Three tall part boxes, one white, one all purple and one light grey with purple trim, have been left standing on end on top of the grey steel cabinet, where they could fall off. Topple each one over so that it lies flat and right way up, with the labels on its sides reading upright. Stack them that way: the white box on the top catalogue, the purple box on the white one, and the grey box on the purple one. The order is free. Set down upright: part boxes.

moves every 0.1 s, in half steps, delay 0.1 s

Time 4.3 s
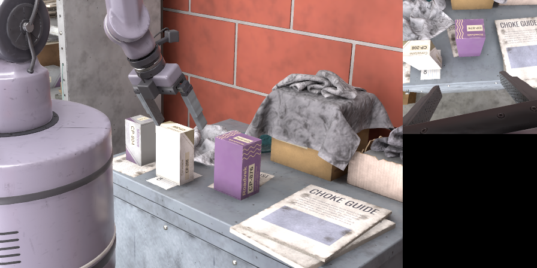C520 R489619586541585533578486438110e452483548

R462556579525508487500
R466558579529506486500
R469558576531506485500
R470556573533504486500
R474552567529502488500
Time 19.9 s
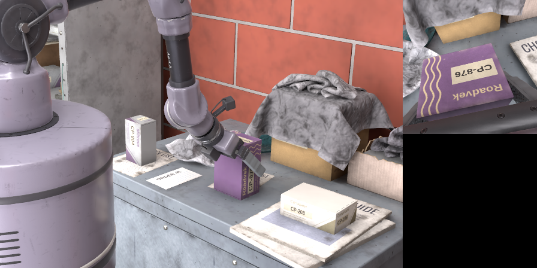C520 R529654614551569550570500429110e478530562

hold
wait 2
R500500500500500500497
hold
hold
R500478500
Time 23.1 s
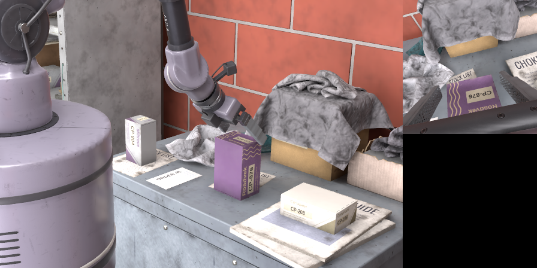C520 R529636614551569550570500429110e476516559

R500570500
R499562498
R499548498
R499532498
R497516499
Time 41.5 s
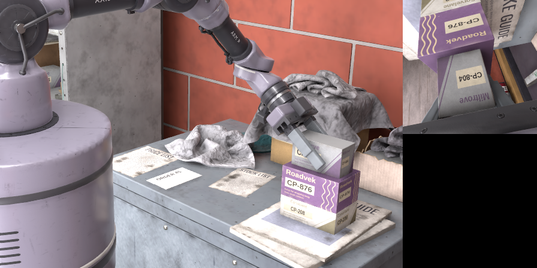C520 R571631563558563448567500574054e485538556

hold
hold
R500500500500500500500
hold
hold
hold
R500500500
hold
hold
hold
R500500500500500500513
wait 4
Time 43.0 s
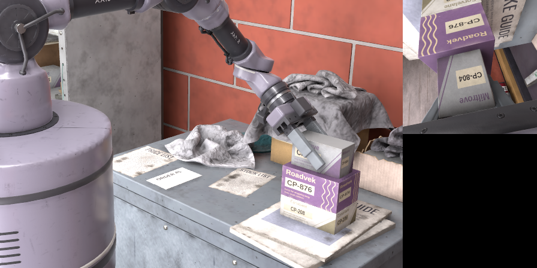C520 R570631563558563448567500574060e485538556

hold
R500500500500500500540
R497490503500500500540
R492474508500500500522
R484454513
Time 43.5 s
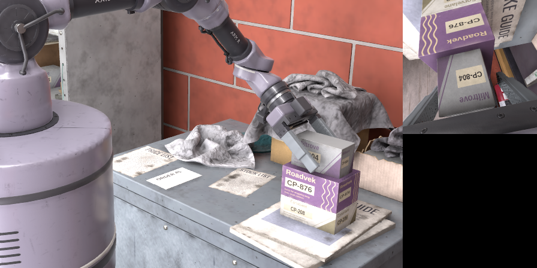C520 R570629564558563448567500574107e485535557

R479434517
R476420521
R473412522
R474414522
R477424518
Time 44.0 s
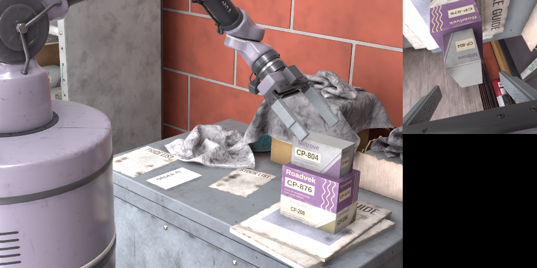C520 R564609569558563448567500575110e479519557

R483442516
R489460509
R493478505
hold
hold
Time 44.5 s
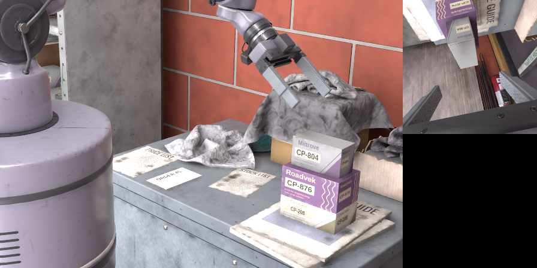C520 R560597572558563448567500574110e475513557

hold
hold
hold
hold
hold
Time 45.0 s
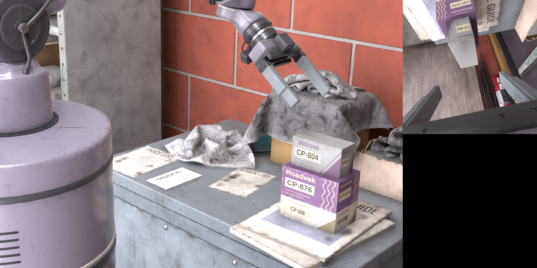C520 R560597572558563448567500574110e476513557

hold
hold
hold
hold
hold
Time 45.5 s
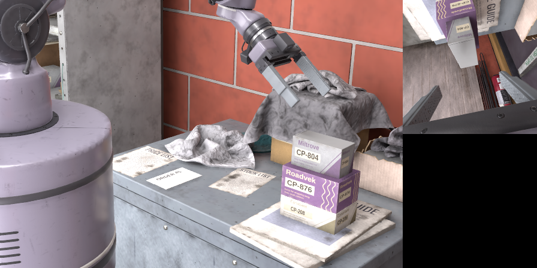C520 R560597572558563448567500574110e476513557

done
